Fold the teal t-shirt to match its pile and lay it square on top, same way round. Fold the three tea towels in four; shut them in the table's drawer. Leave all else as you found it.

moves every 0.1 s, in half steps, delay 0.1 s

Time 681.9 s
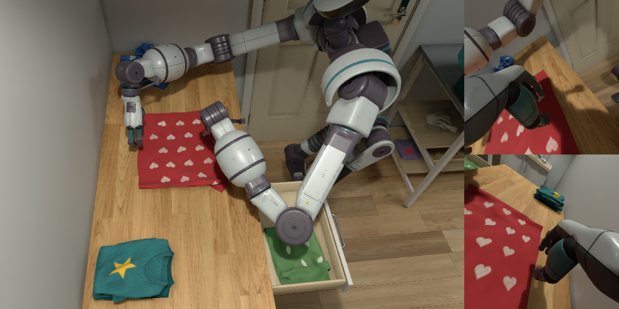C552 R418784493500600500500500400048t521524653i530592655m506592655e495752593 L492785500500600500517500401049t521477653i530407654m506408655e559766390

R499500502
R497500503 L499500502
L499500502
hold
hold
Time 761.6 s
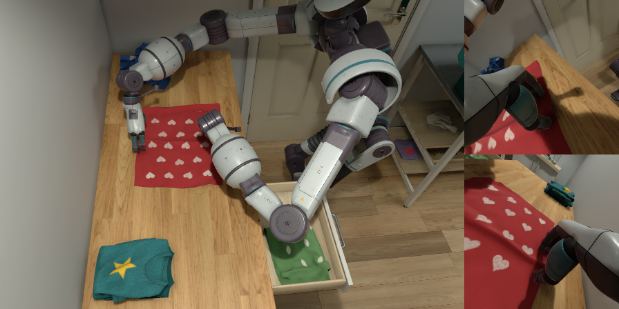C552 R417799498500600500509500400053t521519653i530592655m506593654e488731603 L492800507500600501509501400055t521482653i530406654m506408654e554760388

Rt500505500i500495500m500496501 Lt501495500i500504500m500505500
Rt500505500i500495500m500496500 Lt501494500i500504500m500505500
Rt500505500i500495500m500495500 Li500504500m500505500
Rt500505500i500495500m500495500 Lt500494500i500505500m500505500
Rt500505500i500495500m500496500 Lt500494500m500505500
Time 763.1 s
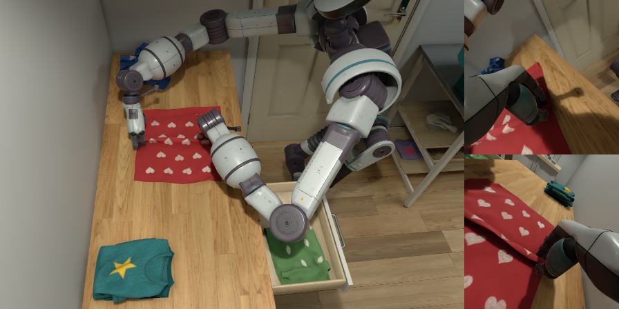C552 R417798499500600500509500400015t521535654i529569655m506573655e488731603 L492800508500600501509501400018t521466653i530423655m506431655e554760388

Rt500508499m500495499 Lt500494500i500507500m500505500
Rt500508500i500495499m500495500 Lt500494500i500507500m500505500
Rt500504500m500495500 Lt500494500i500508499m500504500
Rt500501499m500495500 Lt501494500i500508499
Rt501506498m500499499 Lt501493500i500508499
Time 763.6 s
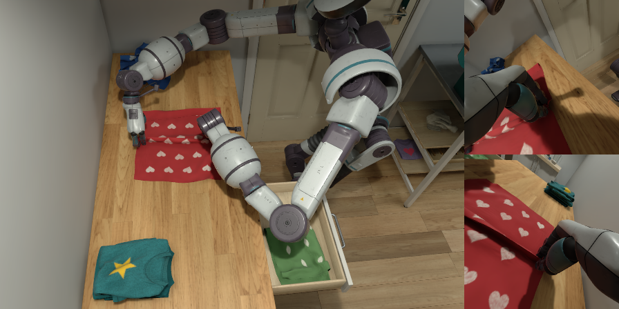C552 R417798499500600500509500400001t521542654i530563655m506564655e488731603 L492800508500600501509501400002t521458654i530433655m506438655e554760388

Rt502518495i500490496m500497498 Lt501493500
Rt503531489i499482492m500493495 Lt501491497i500507497m500503498
Rt505538484i498476488m501490494 L500506500t502477492i499515494m501507496
Rm501491495 Lt504465485i498522490m501511494
R500508500 Lt505461483i498523489m501511494
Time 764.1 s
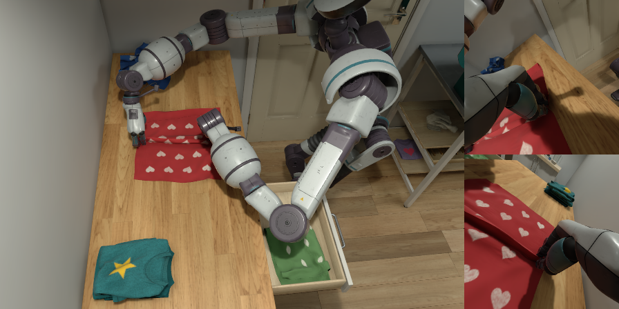C552 R417799499500600500509500400000t521546653i530563655m506561653e488731603 L492800507500600501509501400000t521457654i530439654m506440654e554760388

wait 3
L498506499
hold
hold
R498510499
hold
R500508500
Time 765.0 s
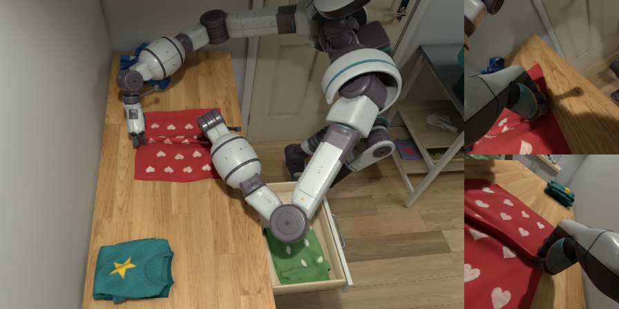C552 R417799499500600500509500400000t522546653i531563655m507561653e489731603 L492800507500600501509501400000t520455653i530440654m504442653e554760388

L499508502
hold
L500506500
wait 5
R500510500
hold
hold
R500492500 L497490500
R500476500 L499474502498500499500
R498462499 L499460502
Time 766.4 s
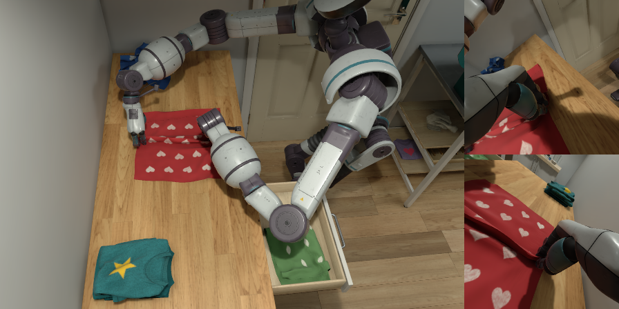C552 R417798499500600500509500400000t522546653i531563655m507561653e489731603 L492799507500600501509501400000t520454653i530440654m504442653e554760388

R500458500 L500458500
R500458500 L501458498
R500462500e495476506 L501462498
R501476498 L500476500
hold
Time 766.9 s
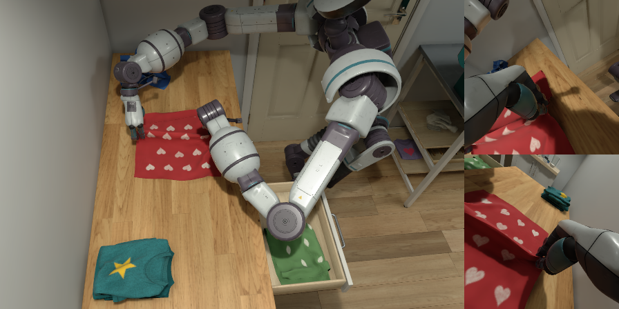C552 R417788499500600500509500400000t522546653i531563655m507561653e488727605 L492789507500600500509500400000t520454653i530440654m504442653e550757388

hold
hold
hold
R500476490 L502476491
R499452482 L504452483
R502436476 L504438475
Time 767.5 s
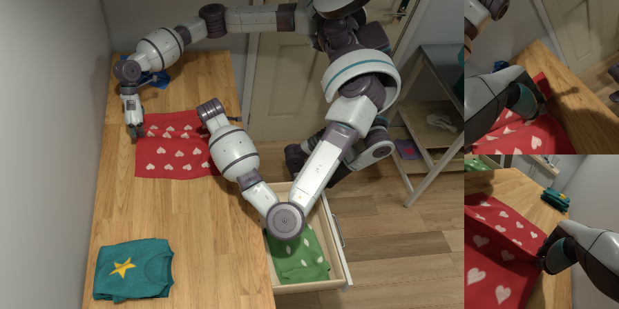C552 R417784498501600500509500400000t522546653i531563655m507561653e487725605 L492785506500600500509500400000t520454653i530440654m504442653e550756388

R504440475 L506442474
R503440474e491464485 L504440475
R502440476 L503442477
R500440477 L502442476
R502442476500500500500 L503442474
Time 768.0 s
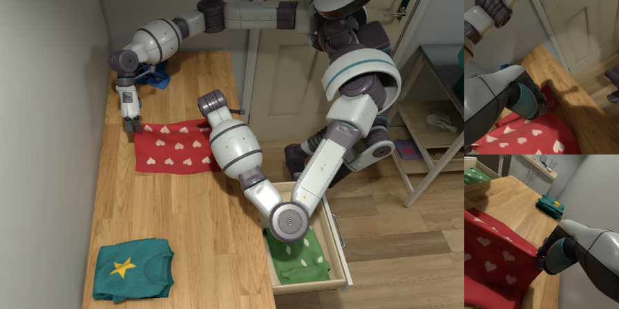C552 R418768491500600500509500400000t522546653i531563655m507561653e485717602 L493770500500600500509500400000t520454653i530440654m504442653e550748383

R503442471 L504444473
R504446467e493466479 L504446470
R505450468 L505450468e506464479
R502450468 L504450467
R502448468 L504450467
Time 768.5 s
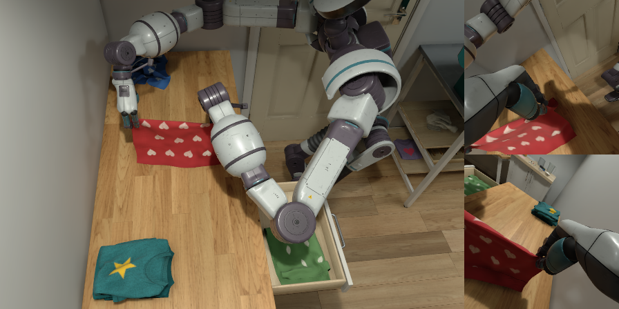C552 R419755484500600500509500400000t522546653i531563655m507561653e483709596 L494756492500600500509500400000t520454653i530440654m504442653e551740379

R502448468 L502450468
R504450467 L502450468
R504450467 L502450468
R504450467e497466469 L505450468
R504448467 L505448468
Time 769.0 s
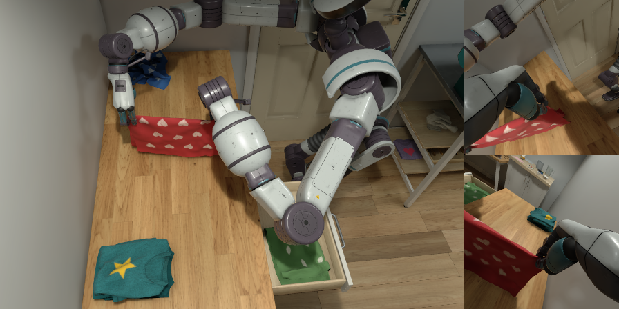C552 R419742476500600500509500400000t522546653i531563655m507561653e482703589 L495743484500600500509500400000t520454653i530440654m504442653e554733374

R504448467 L504450467
R504454470 L504454470
R503470480 L502470481
hold
R497500500
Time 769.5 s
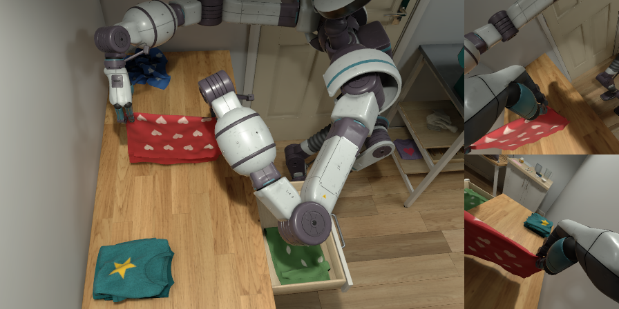C552 R420731469500600500509500400000t522546653i531563655m507561653e482696581 L496732477500600500509500400000t520454653i530440654m504442653e556727371

hold
L500500500499500502500
hold
hold
hold
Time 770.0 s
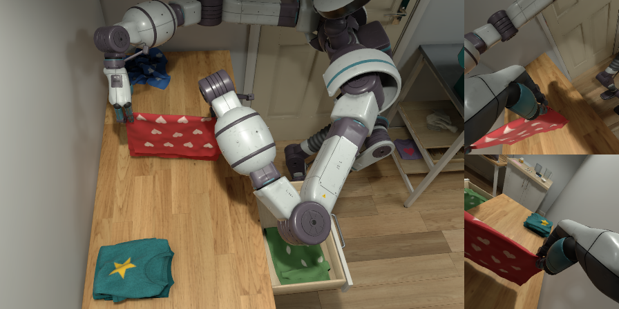C552 R420731469500600500509500400000t522546653i531563655m507561653e482696581 L495733477500600500509500400000t520454653i530440654m504442653e556727371

hold
hold
hold
hold
hold
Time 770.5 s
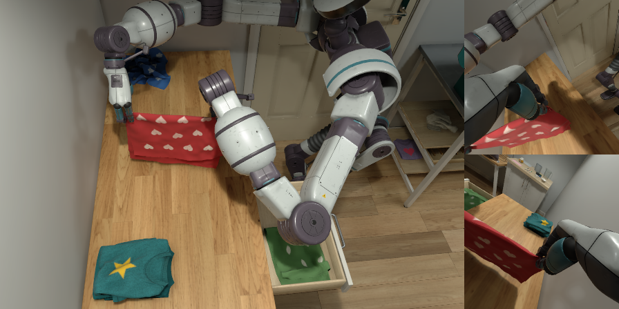C552 R420731469500600500509500400000t522546653i531563655m507561653e482696581 L495733478500600500509500400000t520454653i530440654m504442653e556727371

hold
hold
hold
hold
hold
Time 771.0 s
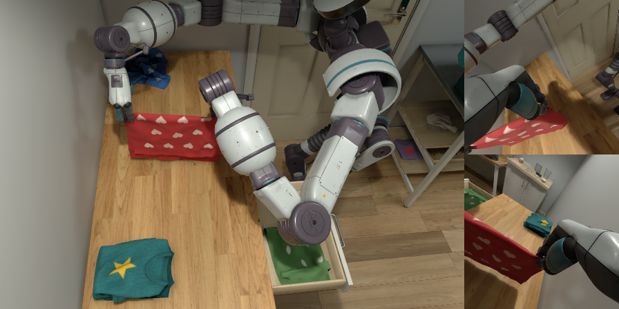C552 R420731469500600500509500400000t522546653i531563655m507561653e482696581 L495733478500600500509500400000t520454653i530440654m504442653e556727371

hold
hold
hold
hold
hold
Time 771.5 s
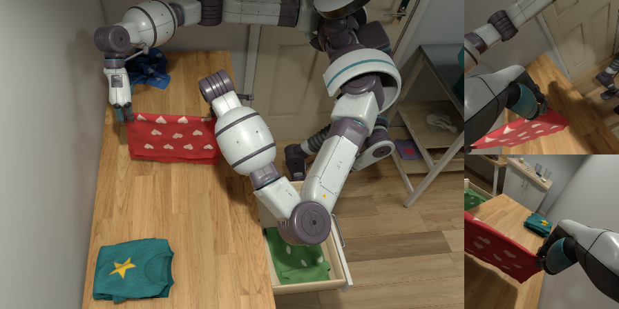C552 R420731469500600500509500400000t522546653i531563655m507561653e482696581 L495733478500600500509500400000t520454653i530440654m504442653e556727371

hold
hold
hold
hold
hold
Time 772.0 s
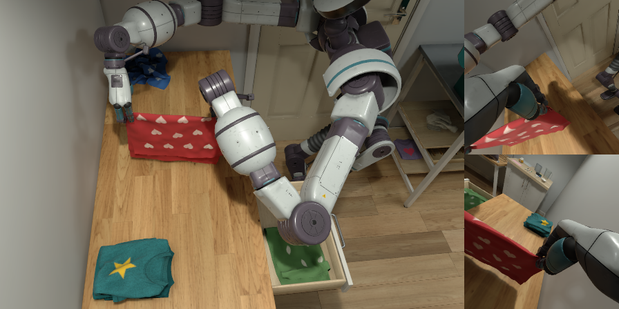C552 R420731469500600500509500400000t522546653i531563655m507561653e482696581 L495733478500600500509500400000t520454653i530440654m504442653e556727371

hold
hold
hold
hold
hold
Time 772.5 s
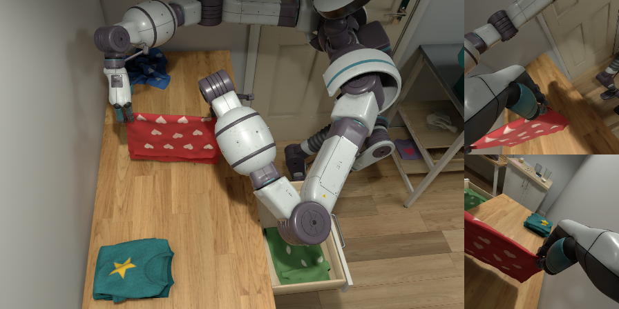C552 R420731469500600500509500400000t522546653i531563655m507561653e482696581 L495733478500600500509500400000t520454653i530440654m504442653e556727371

hold
hold
hold
hold
hold
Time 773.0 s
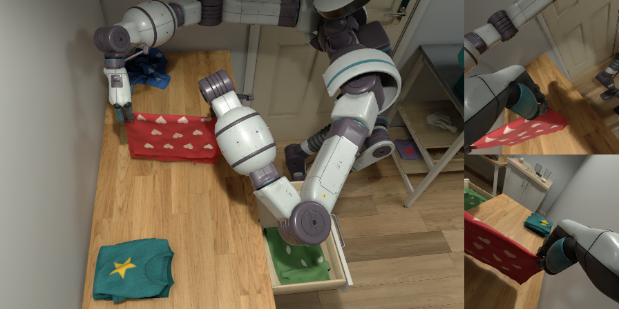C552 R420731469500600500509500400000t522546653i531563655m507561653e482696581 L495733478500600500509500400000t520454653i530440654m504442653e556727371

hold
hold
hold
hold
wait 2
R499514517 L497514516
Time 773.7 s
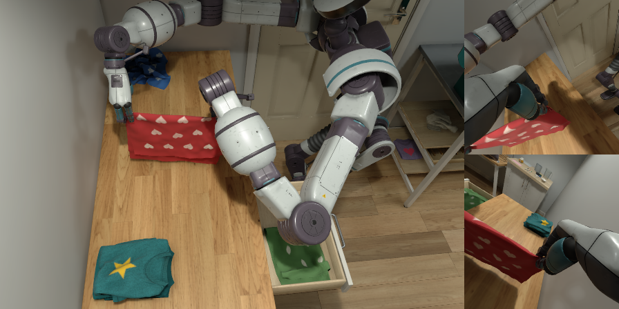C552 R420731469500600500509500400000t522546653i531563655m507561653e482696581 L495733478500600500509500400000t520454653i530440654m504442653e556727371

R498528534 L495528535
R494538546e504518547 L494536546
R492536548 L492536548
R495536545 L495536545
R496536543 L496536543
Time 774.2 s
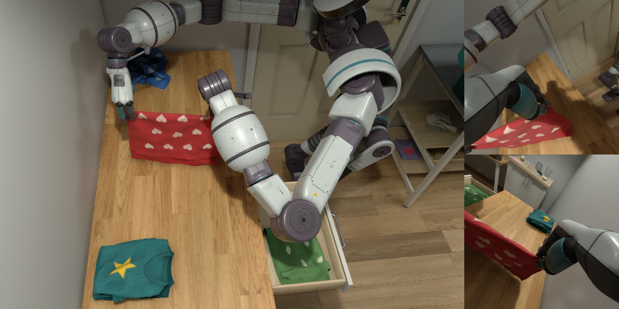C552 R419738478500600500509500400000t522546653i531563655m507561653e482699589 L494740487500600500509500400000t520454653i530440654m504442653e551731375

R496534543 L497534542
R495534545 L496534543
R496536543 L495534545
R495534545e506514538 L495536545e478518524
R495536545 L495536542
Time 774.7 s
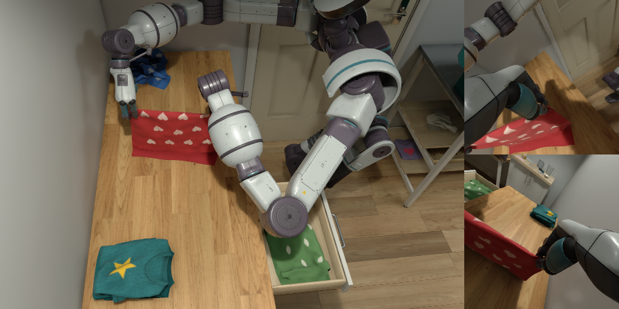C552 R418747489500600500509500400000t522546653i531563655m507561653e483706598 L493749498500600500509500400000t520454653i530440654m504442653e545738382

R496534543 L495536542
R496536543 L495534545
R495534545 L495534545
R495536545 L496536543
R496536543 L496536543
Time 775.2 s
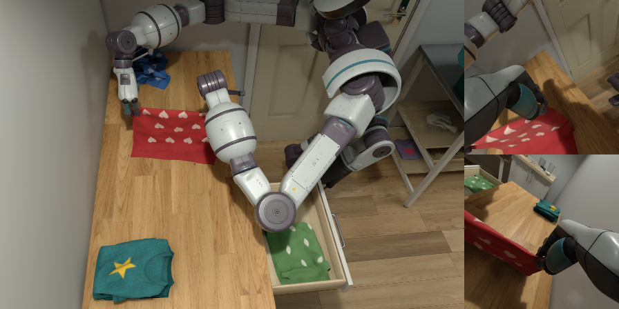C552 R416756500500600500509500400000t522546653i531563655m507561653e485711607 L492758509500600500509500400000t520454653i530440654m504442653e539743388

R496534543e511512532 L496534543
R495534545 L495534542
R495536545 L493534543
R496538543 L495536545
R496536543502502501500 L495536545
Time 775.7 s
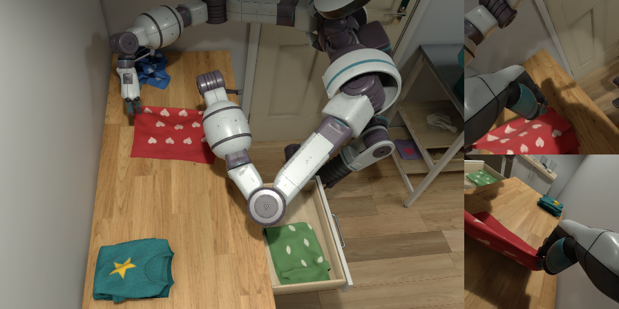C552 R415766511500600500509500400000t522546653i531563655m507561653e488715615 L490767520500600500509500400000t520454653i530440654m504442653e534749396

R496534543 L496536543500500500500
R495534545 L496534543
R493534543e511512524 L496534543
R495536545e511512524 L495536542
R496536543e512514523 L495536545
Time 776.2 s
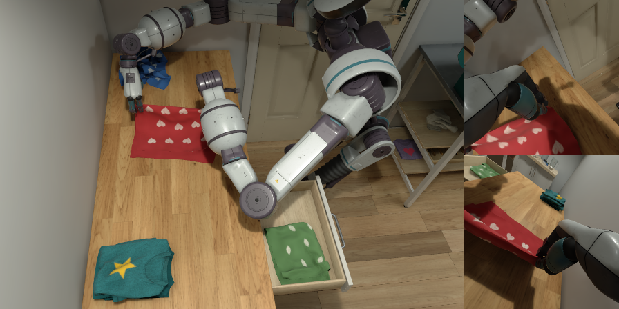C552 R414775523499600500508500400000t522546653i531563655m507561653e491720622 L489776531500600499509499400000t520454653i530440654m504442653e530756405

R496536543e514516521 L493534543
R496536543e512516520 L496536543
R495536545e512516520 L495536542
R496536543e512516520 L496536543
R495534545e512514520 L495534545
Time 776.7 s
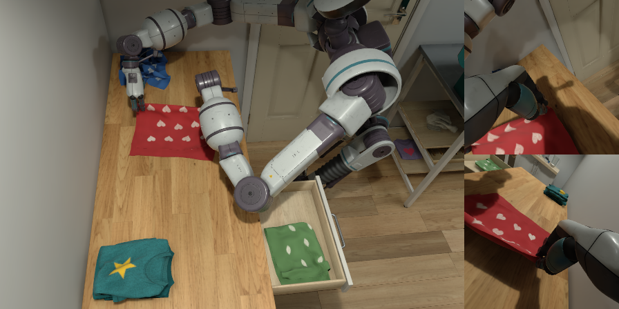C552 R413784534500600500508500400000t522546653i531563655m507561653e494724627 L488785542500600499509499400000t520454653i530440654m504442653e527761414

R495534545e512514517 L495534545
R496534543e512514517 L496534543
R496534543e512514517 L495534542
R496532546e512514517 L496532546
R495524545e510510516 L495526545
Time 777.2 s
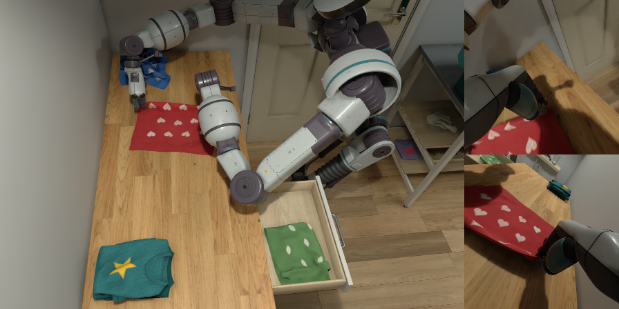C552 R412793545499600500508500400000t522546653i531563655m507561653e497727632 L487794553500600499509499400000t520454653i530440654m504442653e525766424

R496514530e507504511 L496514530
R498506512
L500498500
hold
hold
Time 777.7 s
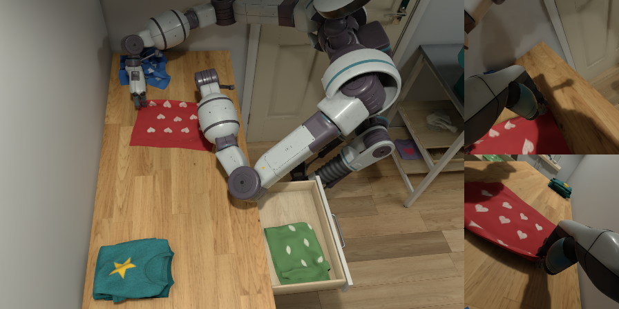C552 R411795550500600500508500400000t522546653i531563655m507561653e499729634 L486797558500600499509499400000t520454653i530440654m504442653e523768429

hold
hold
hold
Rt503531487i498480491m500495497 Lt505468486i498518491m503505496
Rt501511494i499498497m499508500 Lt503488494i499500498m501492499
Rt500489500i500518501m500517501 Lt501511499i499479500m500481501
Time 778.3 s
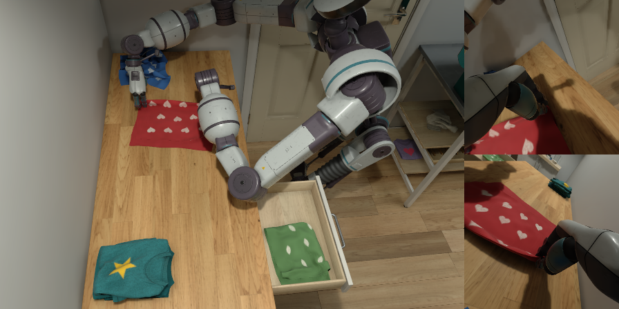C552 R411795550500600500508501400000t522546653i530563655m506561653e499729634 L486797558500600499509500400000t521454653i531440654m505442653e523769429

Rt500480500i500523500m500522501 Lt500521501i500474501m500476502
Rt501476502i500522500m500518502 Lt501525502i499475500m501481501
Rt500487501i500513499m500513501 Lt500513501i500487500m501486500
Lt500503500i499496500m500493500
hold
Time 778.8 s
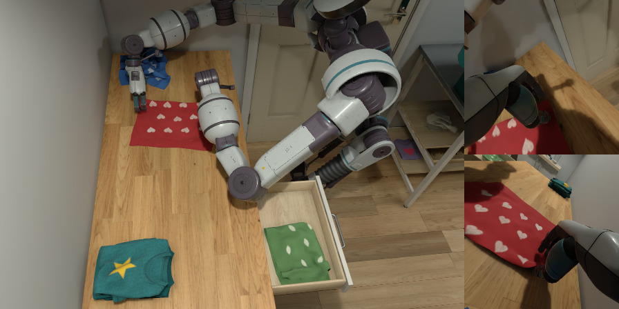C552 R411795550500600500508501400040t521526653i530588654m506586654e499729634 L486797558500600500509500400041t521474653i530411654m506415654e523769429

Rt500501500
hold
Ri500499500
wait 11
R500482500t500496500i500504500m500504500 L501480498501498498500t500502500i500498500m500497500
R500462500498498499500t500493500i500507500m500507500 L500462497t500506500i500495500m500494500
R500448500 L500448497502498501500t500507500i500494500m500493500e484474495
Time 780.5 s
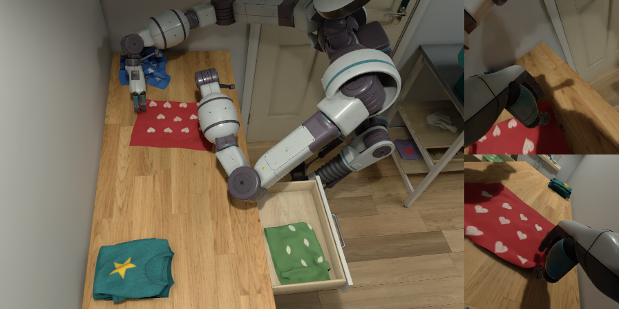C552 R411793550500600500508500400046t521525653i530591654m506592654e499728634 L486794558501600500509500400044t521474653i530409655m506409654e523768429

R503454500498502499500 L502452494502496501500
R511466506500514500500 L503466477503494500500
R518480512500528500500 L504482460506492499500
R524486514500536500500e534486560 L506490448507490501500
R524486514500538500500e534478560 L507488447509490502500
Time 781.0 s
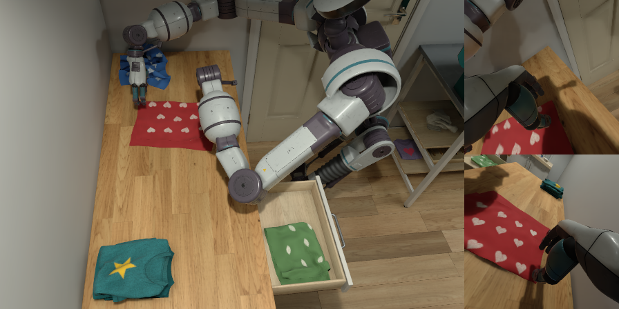C552 R413784551500600500496500400056t521520653i530596654m506596654e501724640 L487786553500600503514503401056t521480653i530404655m506404654e523764424

R524486514500538500500 L505490445506490502500
R526490516500536500500 L505492445507488501500
R524486514499536502500 L504490447507488501500
R499504502500500500500 L497504516497504500500
hold
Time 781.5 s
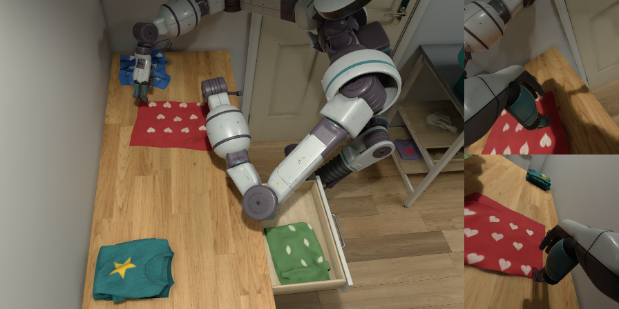C552 R417782553500600500477500403056t521520653i530596654m506596654e506721650 L488783539498600510524510403056t521480653i530404655m506404654e534765409

hold
L497500500
hold
R499500502 B500501500
B497505501
B493511502
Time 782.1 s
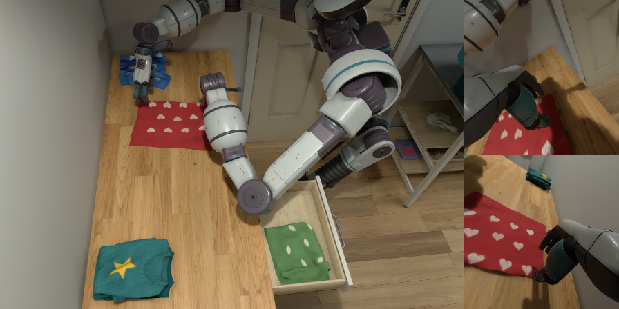C552 R417783553500600501477501403056t521520653i530596654m506596654e506721650 L488784545498600507519507402056t521481653i530404655m506403654e530765414

B489518503
B485525504
B481530505
B479534506
B478536506
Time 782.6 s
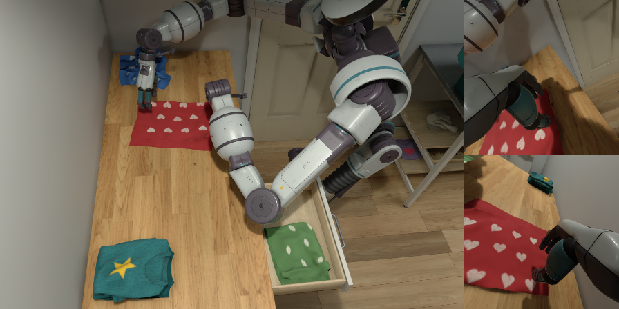C552 R423783541500600500478500402056t521520653i530596654m506596654e512721639 L494784534498600506520507402056t521481653i530404655m506403654e538765404

B478536506
B479535506
B480532506
B483528505
B486522504
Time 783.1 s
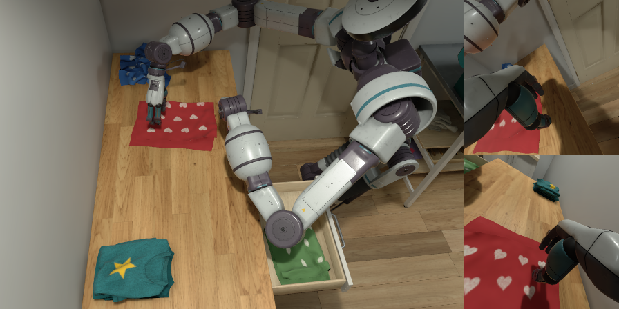C552 R436783520500600501480501402056t521520653i530596654m506596654e521721620 L506784514498600507522507403056t521481653i530404655m506403654e553765385

B491516502
B495509501
hold
hold
hold
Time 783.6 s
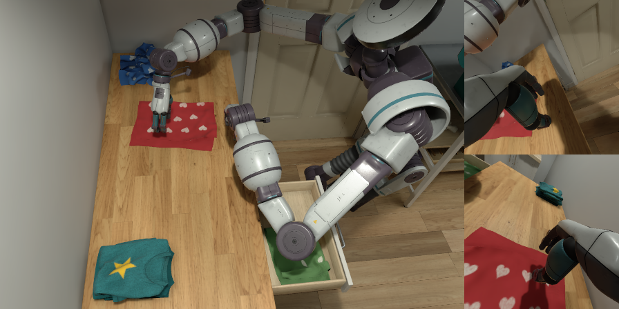C552 R441782511500600501481501402056t521520653i530596654m506596654e526721612 L512784506498600507523507403056t521481653i530404655m506403654e559765377

hold
hold
hold
hold
hold
